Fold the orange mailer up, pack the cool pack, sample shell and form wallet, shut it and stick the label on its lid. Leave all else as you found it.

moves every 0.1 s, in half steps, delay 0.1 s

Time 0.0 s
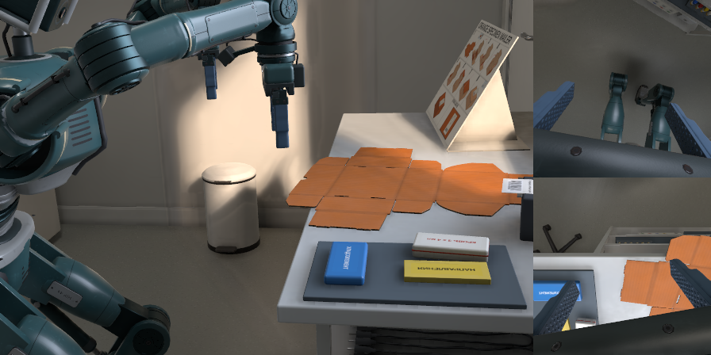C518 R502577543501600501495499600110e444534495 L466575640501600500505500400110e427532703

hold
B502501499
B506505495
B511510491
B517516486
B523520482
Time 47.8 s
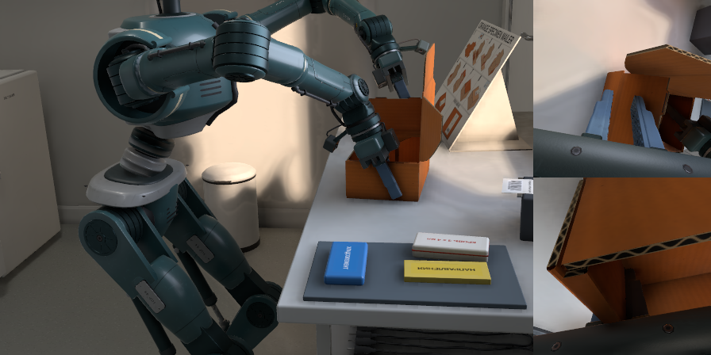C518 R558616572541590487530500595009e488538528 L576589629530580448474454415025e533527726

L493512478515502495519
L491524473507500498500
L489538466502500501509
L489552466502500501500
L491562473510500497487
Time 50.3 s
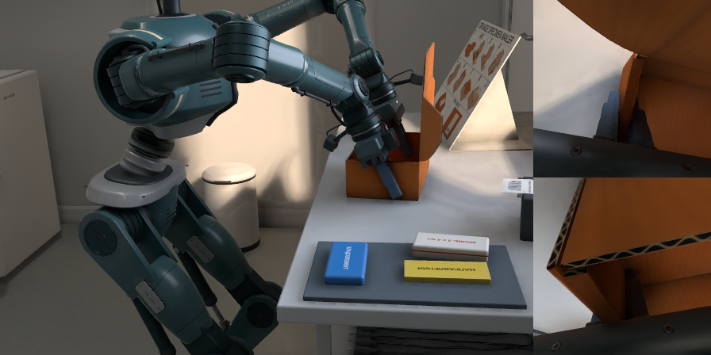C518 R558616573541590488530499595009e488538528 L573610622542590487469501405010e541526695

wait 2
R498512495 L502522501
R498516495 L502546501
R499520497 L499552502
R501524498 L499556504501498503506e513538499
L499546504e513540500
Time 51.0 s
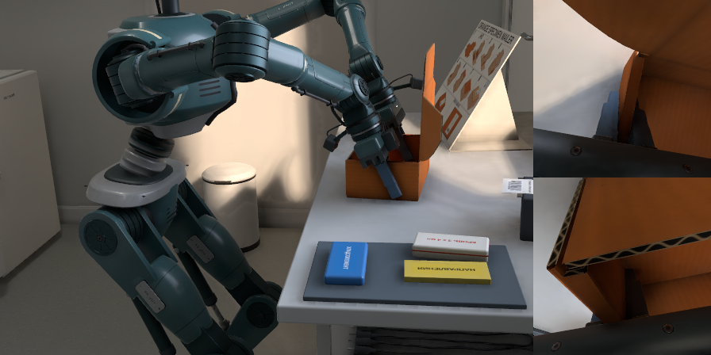C518 R558616572541590487531500595009e488538528 L574614622543589486469500405010e542528694

R499524497 L501534503e509532504
Le506524500
hold
hold
hold
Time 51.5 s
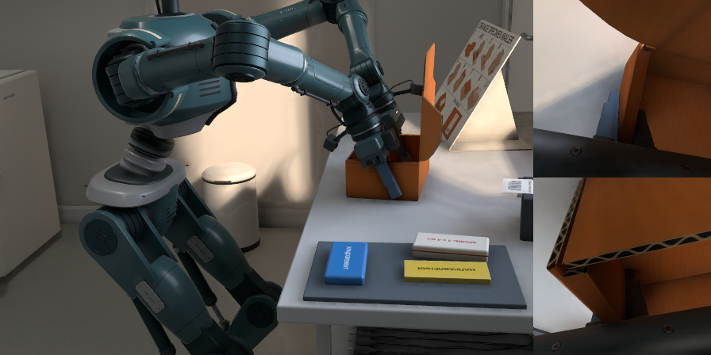C518 R558616572541590487531500595009e488538528 L573616622542590487469500405010e544533696

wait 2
R501520498498500499510 L502520501500500500510
R502514501500500500517 L500510500500500500517
R502504501 L496490500
R497486501498500499509 L489466502499500497508
R483450506 L471430508
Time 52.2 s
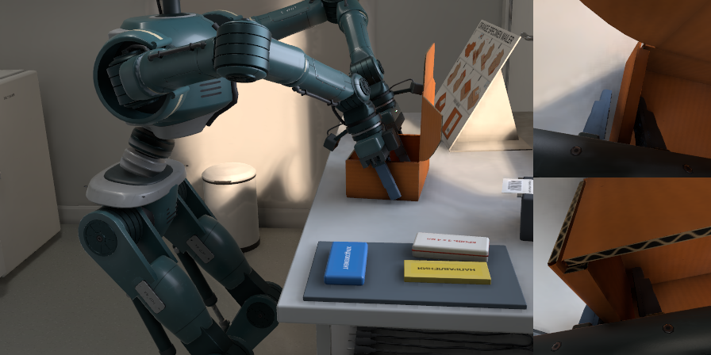C518 R558616572540591487531500595027e488538528 L572615622541590487469500405028e543532696

R465416513e471448491 L456406514
R458406514501500498500e464444489 L458406514
R462418505502504501512e464456489 L474420512499498502500
R469444474511522504500e459478478 L493432512499490504500
R474464439522544508513 L504438517497482507500
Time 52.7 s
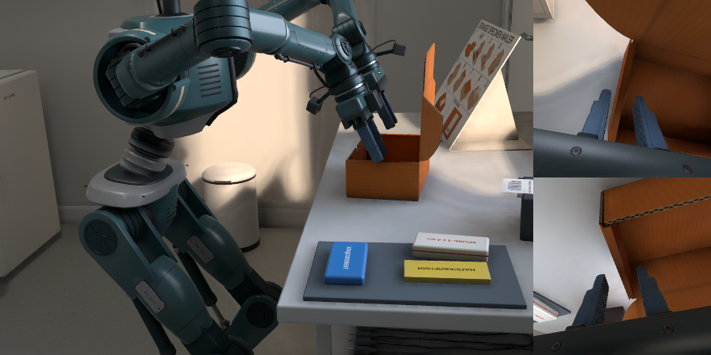C518 R549596574540591487533499594039e481527526 L564593625541590486470499405028e538521704

R469480405529566513500 L514440525496470511500
R464488384532576516508 L521444536494458515500e484482520
R463496383528570517500 L530450545490446520500e486484520
R463502388520560514506 L536454552489436524500
R467506394515554512500 L544458559488424527500
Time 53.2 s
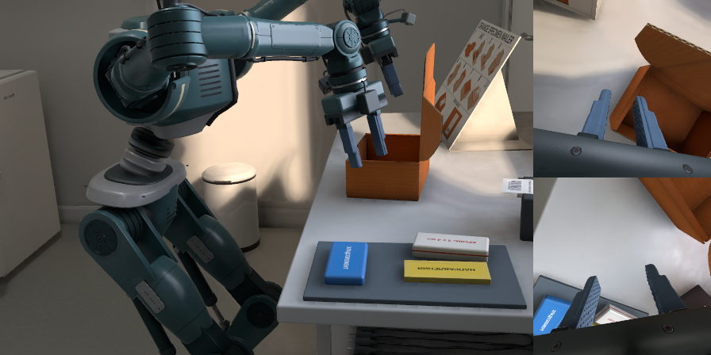C518 R540591548522597493580486558060e465530515 L569578634532594494507491401028e534516709

R467512389514552514506 L553460563486412531500
R466514387512550513500e459518483 L563466564485404535500
R467518383510550512506e464514487 L574472566483398539500
R467520383508548512500e472514489 L579480564484404537500
R465526382506548513505 L575486556487416529500
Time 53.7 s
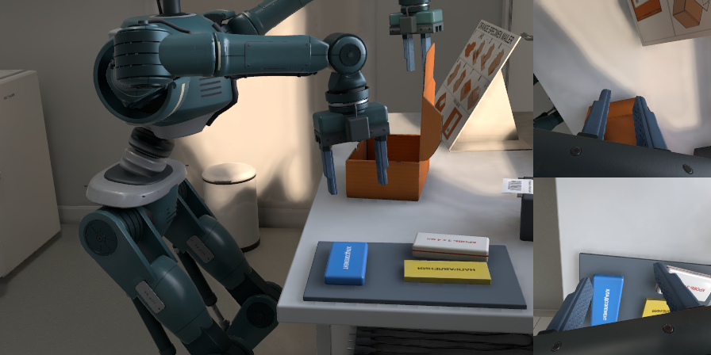C518 R532594518509600498599491514074e453535509 L585568651504600496581494442028e534518711

R467530389504542512500 L548494533492450516500
R471528401502536511500
R483518438500522506500 L502498501500498500500
R493506478
R501500498
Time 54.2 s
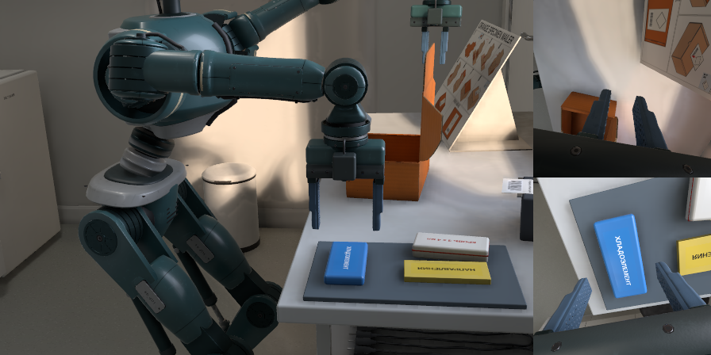C518 R525600494500600500599500483079e451540507 L593567657495599490595502470028e537521708

hold
R502506501500500500497
R504534500
R508562496500502500500
R506566496
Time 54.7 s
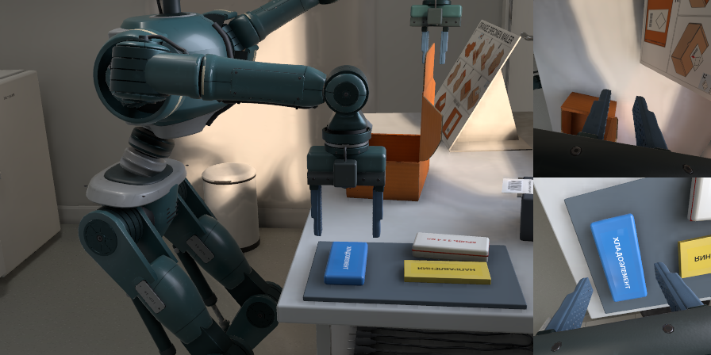C518 R525605494500600500599500483076e451541507 L593567657495599491595502469028e537521708

R503552499500500500497
R500534500
R499522502500500500497
R500512500
R500504500500500500497
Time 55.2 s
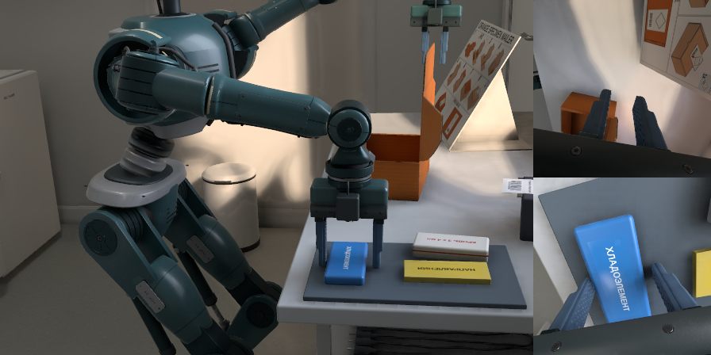C518 R526616494500600500598500482070e453545507 L593567657495599491595502469028e537521708

hold
R500500500500500500497
hold
R502500501500500500497
hold
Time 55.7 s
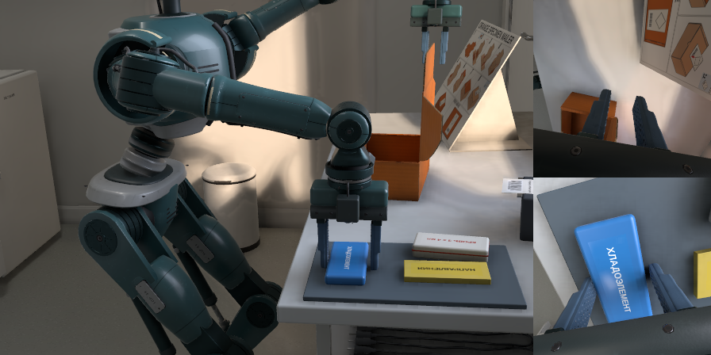C518 R526616494499600500598501482061e454545507 L593567657495599491595502469028e537521708

R500500500500500500497
hold
R500500500500500500497
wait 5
R497498501
hold
hold
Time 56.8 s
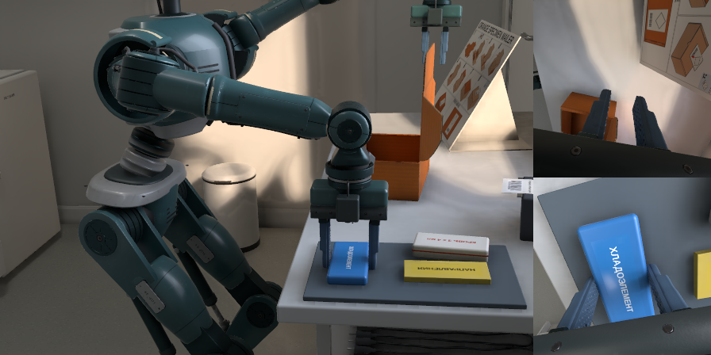C518 R526616494499600500598501482058e454545507 L593567657495599491595502469028e537521708

hold
R500454500e495478502
R502414505
R509410527500502500500
R516436555500504500500
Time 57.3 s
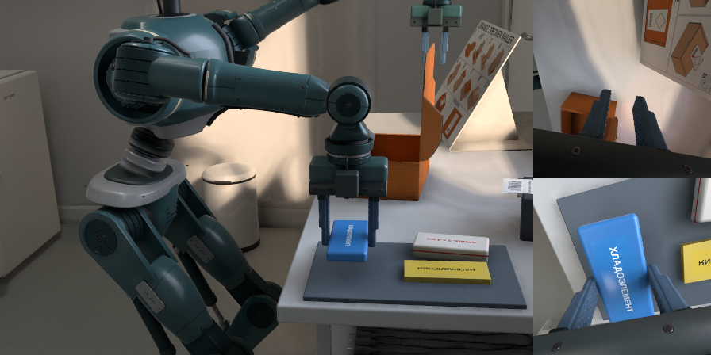C518 R526604495500600500598500482058e452541508 L593567657495599491595502469028e537521708

R527454598500508500500
R536462633500510500500e534468517
R538472644500510500500e547464524
R535480639500510500500
R534486632500508500500
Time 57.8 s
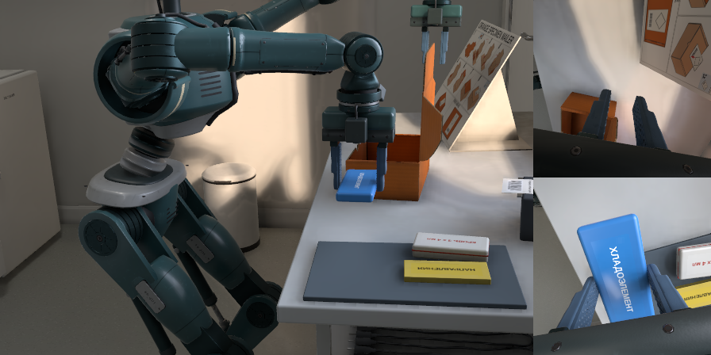C518 R534594525500600500597500475058e459534511 L593567657495599491595502469028e537521708

R535490628500506500500
R535494628500506500500
R538496625e570474554
R544498628
R549500625
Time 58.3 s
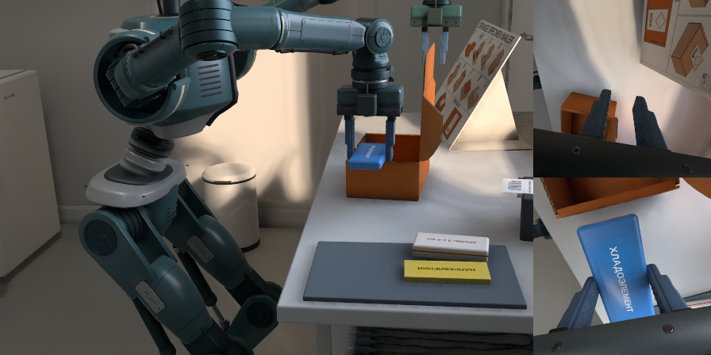C518 R543592559499600499595500470058e476528522 L593567657495599491595502469028e537521708

R552504624
R551506620
R548512618
R542516610e557508588
R528518574
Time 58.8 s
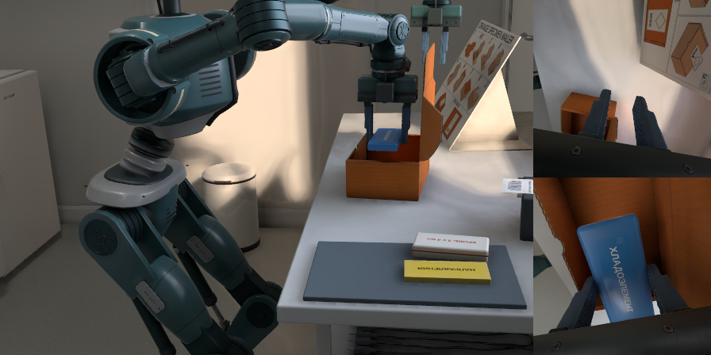C518 R556594592499600500595501470058e496528543 L593567657495599491595502469028e537521708

R514516537
R504512512
hold
hold
hold
hold
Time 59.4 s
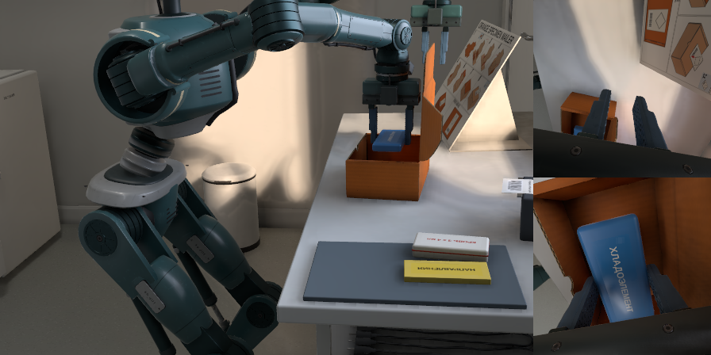C518 R559597600499600500595500470058e502529553 L593567657495599491595502469028e537521708

hold
R501538498501500498500
R501576498
R500584500
R499562502
R499544502
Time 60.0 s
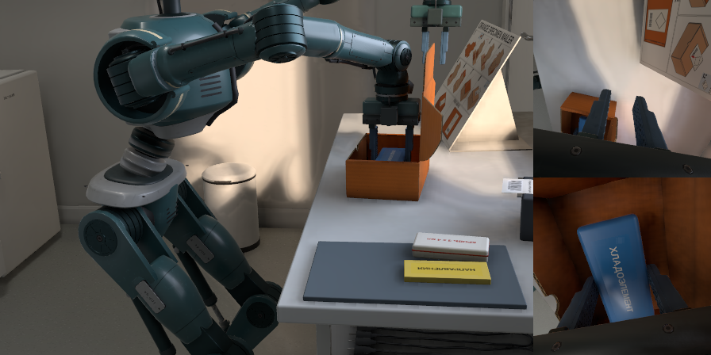C518 R559609599500600500595500470058e504535552 L594567657495599491595502469028e537521708

R500532500
R501520498
R500512500
R500506500
hold
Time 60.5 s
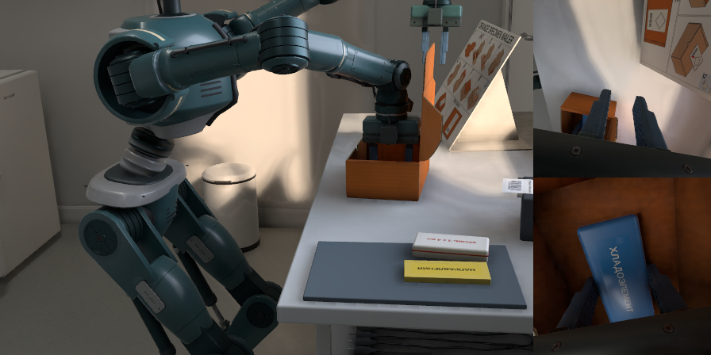C518 R559617599500600500595500470058e505539552 L593567657495599491595502469028e537521708

hold
R500500500500500500490
R500500500500500500490
R500502500500500500512
hold
hold
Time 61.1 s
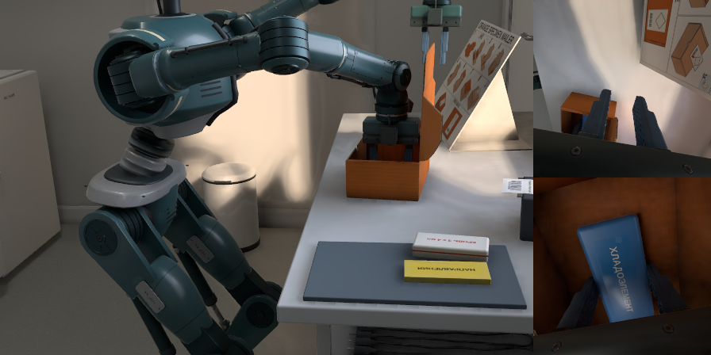C518 R559617599500600500595500470061e505539552 L593567657495599491595502469028e537521708

hold
R500480500
R500446500
R496416492500502500505 L500500500
R491400479e474442484
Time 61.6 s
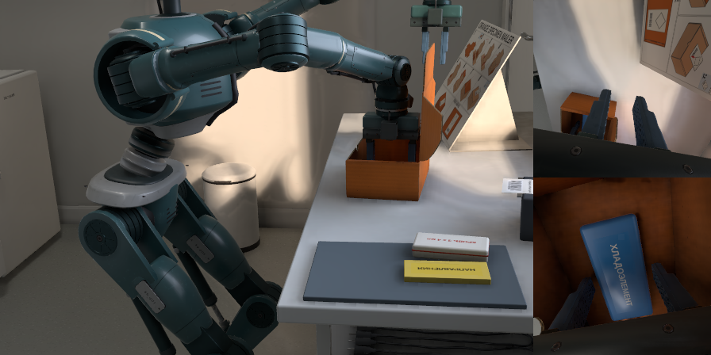C518 R559613599500600500595500470070e504537552 L593567657495599491595502469028e537521708

R480408452500500500505
R465434416
R454464389
R450484377
R450492372
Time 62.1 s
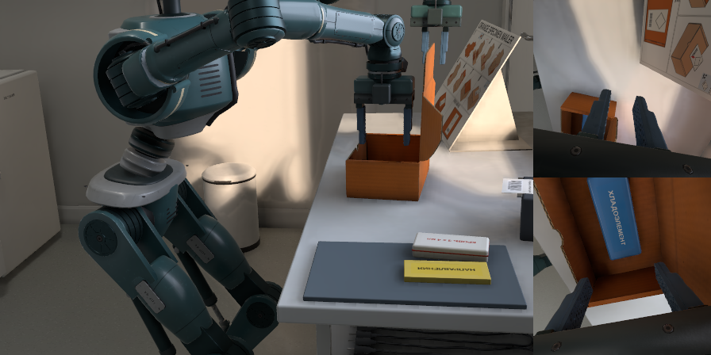C518 R552593583501600500595499470076e492526538 L593567657495599491595502469028e537521708

R451496373e421504426
R458500378500510500503
R465502389501526498500
R472506393501550496500
R478508398503578493500
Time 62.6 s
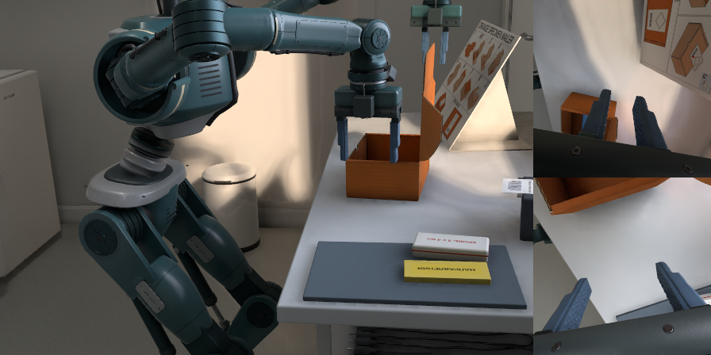C518 R541592551502600501592499462079e472528519 L593567657495599490595502469028e537521708

R486510405504594489500e443510470
R496512413504592489500e458508480
R518512417504586491500e486506493
R547516415505582493500
R575516413503578493500
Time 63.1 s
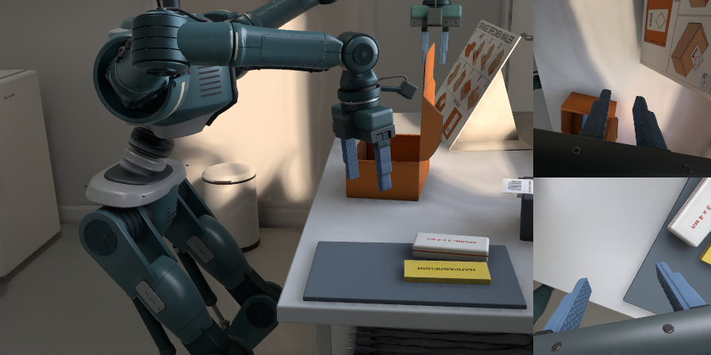C518 R539595526511599501540496408079e459531512 L593567657495599491595502469028e537521708

R595518416503574493500
R605518424503568493500
R593516441500554494500
R572512461500538494500
R539506482500520496500
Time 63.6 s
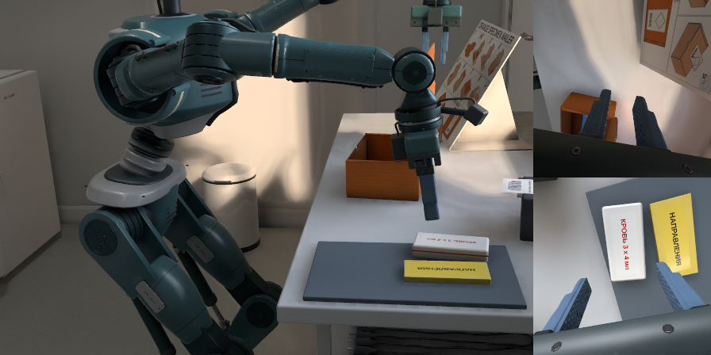C518 R561599505515599496477500403079e479537521 L594567657495599491595502469028e537521708

R514502497
hold
hold
hold
R501532496500498500497
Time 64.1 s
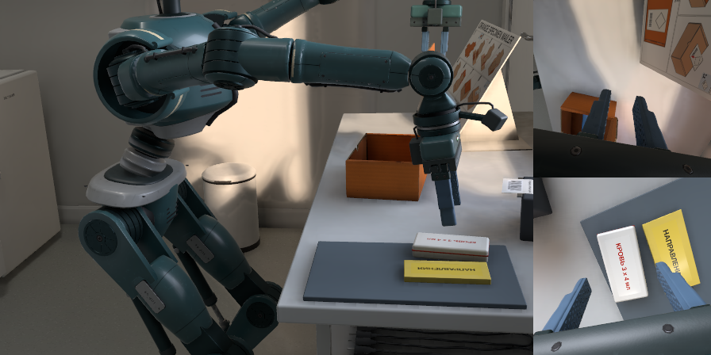C518 R566600503517598494468500405079e484540524 L593567657495599491595502469028e537521708

R500562494
R500568496500498500497
R501548498
R500528500500500500497
R500518500
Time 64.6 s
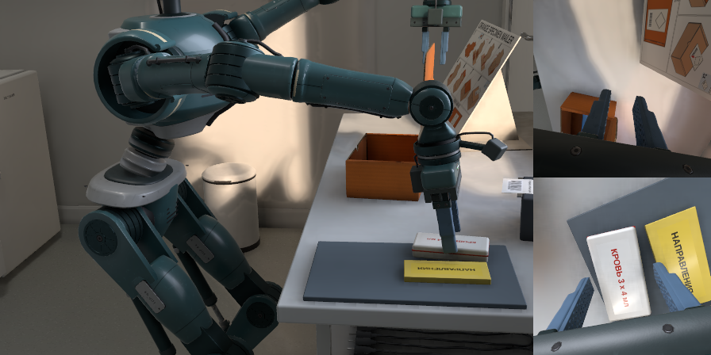C518 R566612502517598495469500405073e485546524 L593567657495599491595502469028e537521708

R500510500500500500497
hold
R500500500500500500497
hold
R500500500500500500497
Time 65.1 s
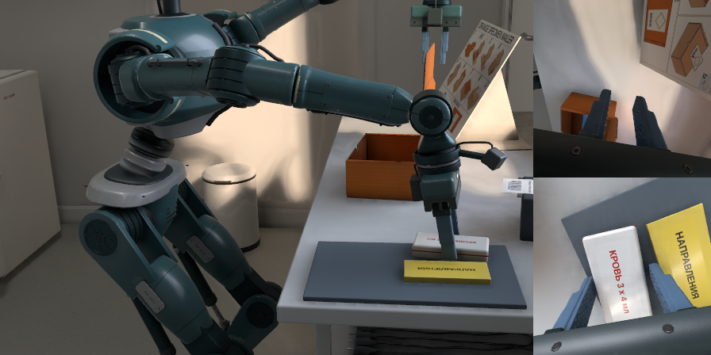C518 R566614502517598495469500405064e486547524 L593567657495599491595502469028e537521708

hold
R500500500500500500497
hold
R500500500500500500497
hold
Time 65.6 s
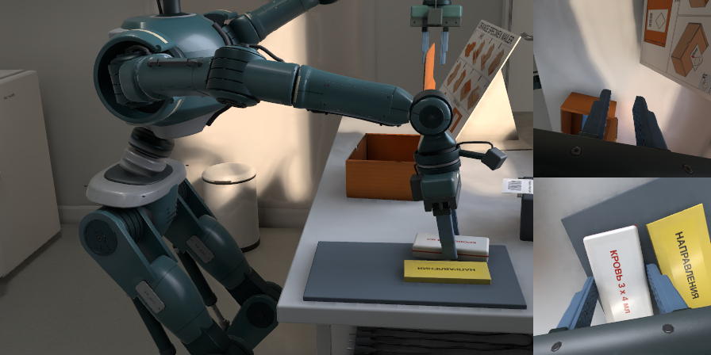C518 R566614502517598495469500405058e486547524 L593567657495599491595502469028e537521708

R500500500500500500497
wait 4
R500454500
R499414502500498500500
R496414511500488500500e485452501
R488444526500470500500
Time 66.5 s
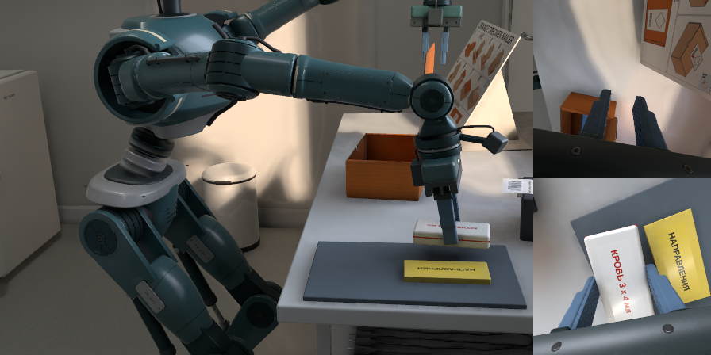C518 R566605502517598495470500405056e485543524 L594567657495599491595502469028e537521708

R477464549500442500500
R467470571500418500500
R460476590502404501500
R456480601502398501500
R447484606502400501500
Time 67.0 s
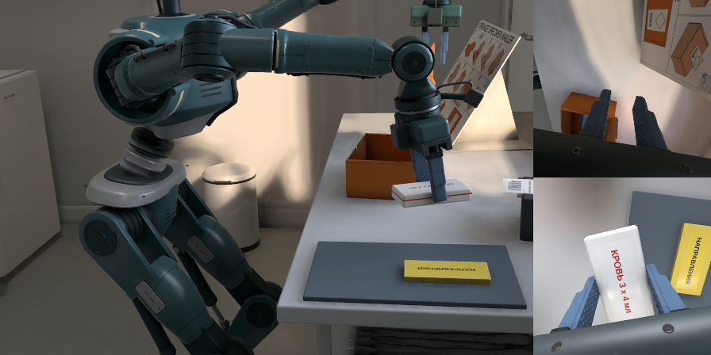C518 R560595516517598504525499403056e475535519 L593567657495599491595502469028e537521708

R440486608502406501500e467488485
R433490616502408501500e474488490
R434492625502410501500e486488497
R464494623502438501500
R503498618502470501500
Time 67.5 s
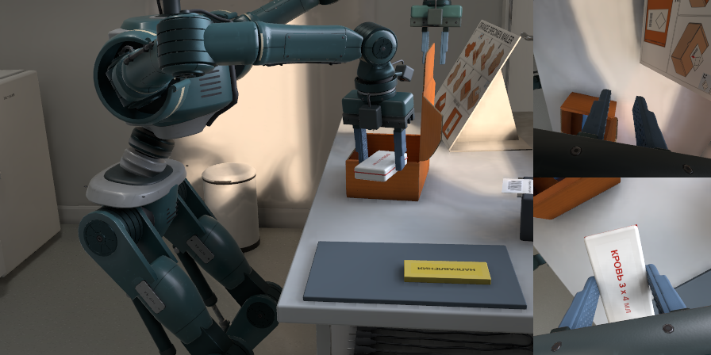C518 R544592546508598515590499457056e468533515 L593567657495599491595502469028e537521708

R533502623
R547504626499498502500
R553504627500500500500e586488577
R552508624e581492581
R546518616e572502580
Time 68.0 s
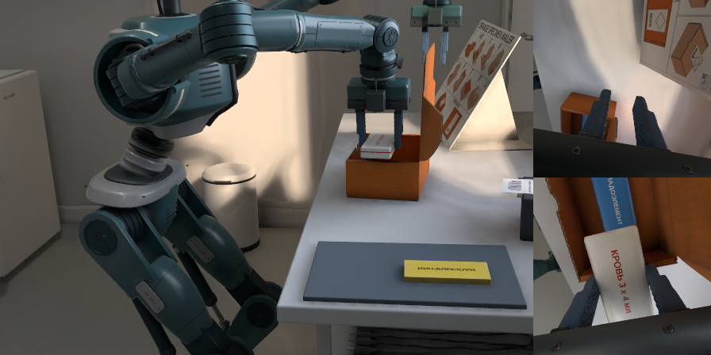C518 R551592579505599516595500470056e485530529 L594567657495599491595502469028e537521708

R537526599
R521522559
R507508522
hold
hold
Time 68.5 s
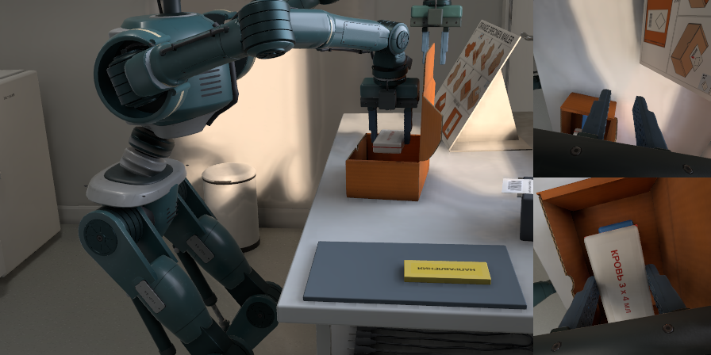C518 R559596599505598516595500470056e498531543 L594567657495599491595502469028e537521708

hold
hold
R501536498
R501570498
R500574500
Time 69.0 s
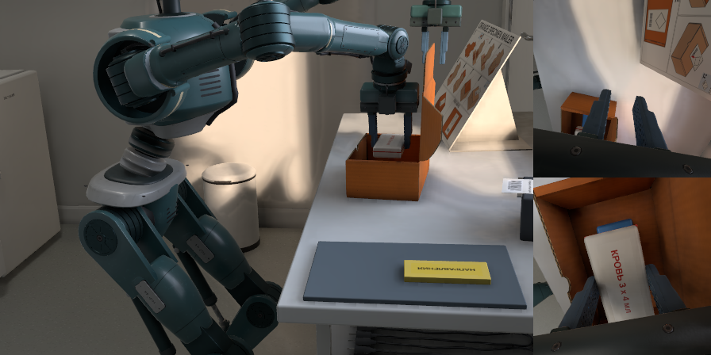C518 R559601599506598517595500470056e498532543 L593567657495599491595502469028e537521708

R500550500
R499532502
R500522500
hold
hold
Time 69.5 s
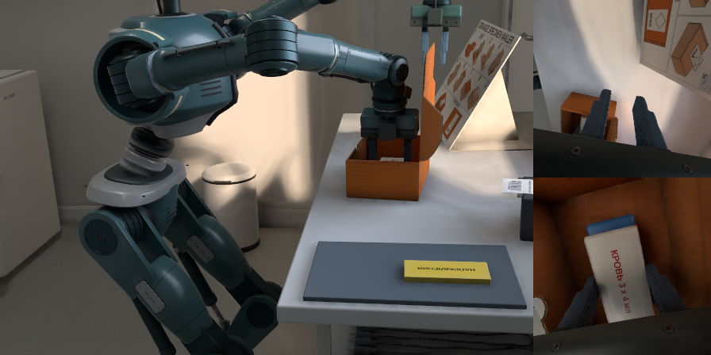C518 R559612599506598517595500470056e500539543 L593567657495599491595502469028e537521708

R500504500
hold
hold
R500500500
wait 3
R500500500500500500503
hold
R500500500500500500511
hold
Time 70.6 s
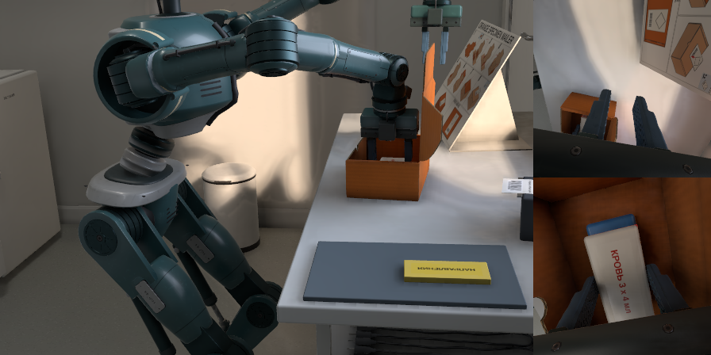C518 R559612599506598517595500470059e500539543 L593567657495599491595502469028e537521708

hold
hold
R500486500
R500452500
R495422485500500500506
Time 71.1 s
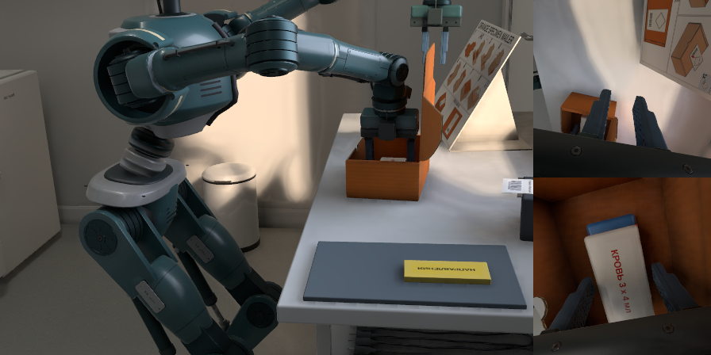C518 R559611599506598517595500470070e500538543 L594567657495599491595502469028e537521708

R478414449
R464428414500500500504
R455458391
R452482382e424494424
R452496377e420502429
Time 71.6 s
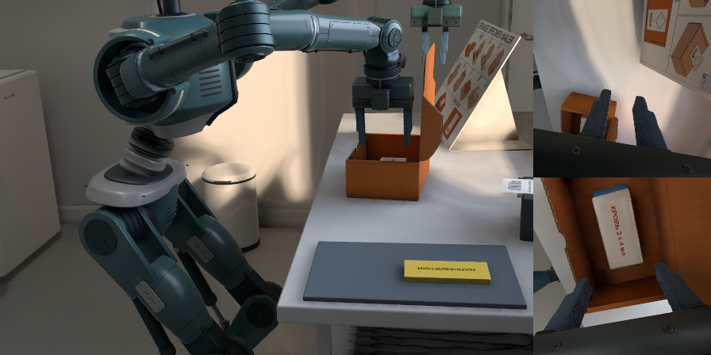C518 R552593583506598517595499470077e488531531 L593567657495599491595502469028e537521708

R453498375499502502500e418512435
R456500377499506502500e420516445
R464502384500520500500e425516455
R471504389501552496500e423514460
R477508391502580494500e425516466
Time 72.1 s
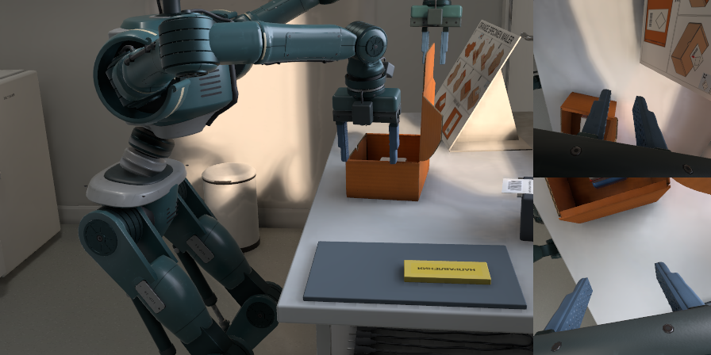C518 R541592551507598517593499464077e467533514 L593567657495599491595502469028e537521708

R484512396504588495500e433516473
R492512397504584495500e445512482
R506512393502576494500
R522514389501568496500
R543516384501562496500
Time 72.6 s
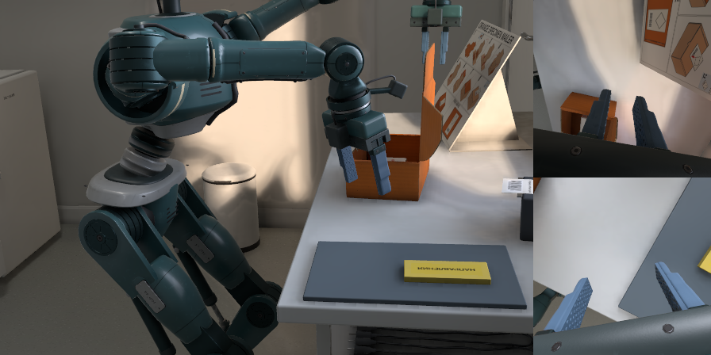C518 R538595522522597509544498410077e451537508 L593567657495599491595502469028e537521708

R559516383501558496500
R569516389501552496500
R574514400501544498500
R568512416499536497500
R555510437499526497500
